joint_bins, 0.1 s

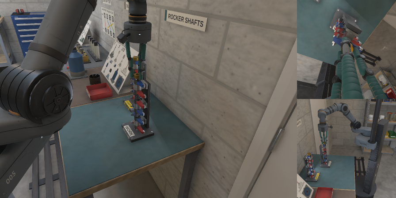R joints -23 -43 35 73 -25 85 -59, 371 454 304, 0 0 -100, 98 19 0, 31. Torso joints 869. Base. Camera 428 -250 608, -1 86 -51, 100 3 3

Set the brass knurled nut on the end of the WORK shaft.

130 126 128 127 129 128 173 51 128 128 128 128
